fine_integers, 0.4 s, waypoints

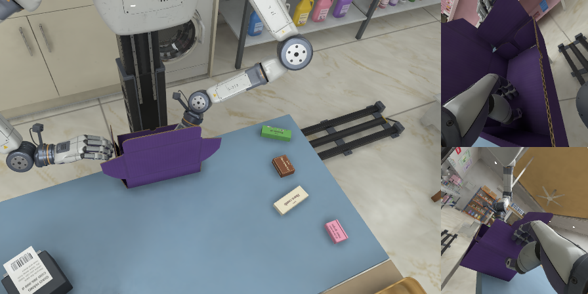R 247 -229 932, 17 75 -64, 17 62 77, 41, tips 15 20 124, 21 78 125, 4 74 125, -12 74 122, -27 77 110. L 286 -7 839, 15 1 -99, -32 95 -4, 26, tips 15 -26 124, 21 -67 126, 4 -67 126, -12 -68 121, -28 -70 109. Base. Camera 916 -237 1856, -49 31 -81, 42 90 9
24677,-22944,93243,3522,27489,12886,4143,1485,1968,12410,2112,7820,12495,407,7403,12522,-1237,7445,12168,-2748,7688,10953,28645,-680,83904,-4957,29459,-283,2614,1486,-2631,12448,2122,-6740,12551,435,-6749,12553,-1248,-6803,12117,-2773,-6978,10895,0,0,0

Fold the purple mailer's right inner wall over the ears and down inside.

27143,-18400,90835,1864,27960,10861,4420,1484,1803,12410,2124,7839,12557,405,7538,12524,-1239,7576,12168,-2748,7862,10955,28597,-537,83145,-4996,29461,-427,2601,2044,-2631,12502,2122,-6774,12569,434,-6733,12547,-1251,-6799,12121,-2787,-7035,10877,3,3,-1
